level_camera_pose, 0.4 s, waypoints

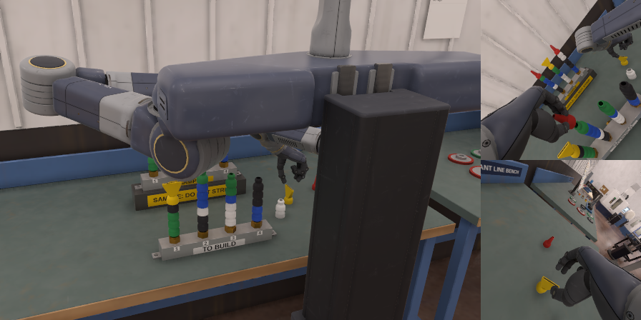R 181 614 1270, 5 100 3, 92 -5 38, 33, tips 15 23 124, 24 70 125, 6 70 125, -10 40 66, -21 39 59. L -87 413 1004, -15 98 12, 9 13 -99, 10, tips 15 -31 124, 24 -55 125, 7 -58 125, -10 -43 56, -22 -42 51. Base. Camera 1555, 1 40 92, 100 -2 0
R545654567505600503592495538033t500500500i500500500m500500500r500500500l500500500 L478603501485598512509513401010t500500500i500500500m500500500r500500500l500500500 B500500500

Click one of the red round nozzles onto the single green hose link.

R545654568505600502592494538033 L478606501485598511508513401000t502484495i498508497m499509496l501501500
